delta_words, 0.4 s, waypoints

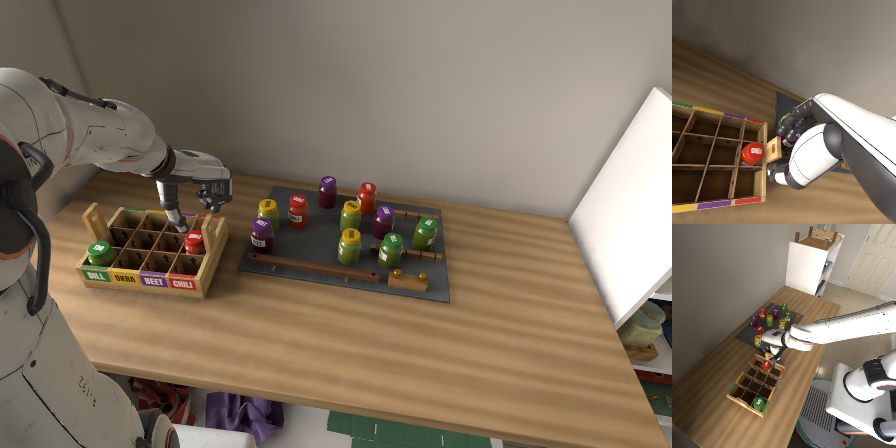R -253 562 629, -1 100 0, 46 0 89, 61, tips 22 25 177, 33 107 178, 9 107 178, -14 57 94, -31 56 85. Base. Camera 743, 5 67 74, 100 -7 0

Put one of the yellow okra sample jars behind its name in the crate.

R right 147 up 6 away 24 cw 6 open 1t500499500i500500500m500499500r500501500l500500500 B500500500
